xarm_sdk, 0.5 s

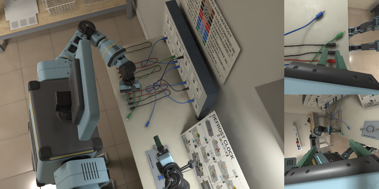R 407 -232 388, 2 84 -55, 23 -54 -81, 110. L 369 168 50, -9 -50 -86, -98 18 0, 23. Base. Camera 257 -527 1623, 10 41 -91, 96 -29 -2
right.set_servo_cartesian([406.6, -231.8, 387.8, -124.0, -11.6, 6.6])
right.set_gripper_position(850)
left.set_servo_cartesian([369.2, 167.6, 49.9, 179.9, -30.2, -100.1])
left.set_gripper_position(181)
base.move(0.0, 0.0, 0.0)

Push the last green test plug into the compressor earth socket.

right.set_servo_cartesian([406.6, -231.9, 387.7, -123.9, -11.7, 6.6])
left.set_servo_cartesian([339.6, 107.0, 38.4, 180.0, -30.2, -136.1])
